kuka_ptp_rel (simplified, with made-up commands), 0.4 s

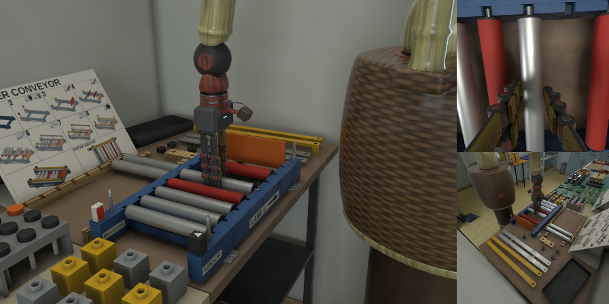R joints -32 32 47 92 0 9 9, 419 243 73, 0 0 -100, 39 -92 0, 29. Torso joints 413. Base. Camera -318 766 487, 74 -56 -36, -61 -79 -2

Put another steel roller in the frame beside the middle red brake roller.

PTP_REL {A1 -0.02, A2 0.45, A3 0.12, A4 -0.33, A5 -0.01, A6 -0.26, A7 0.03}
GRIP(0.1)
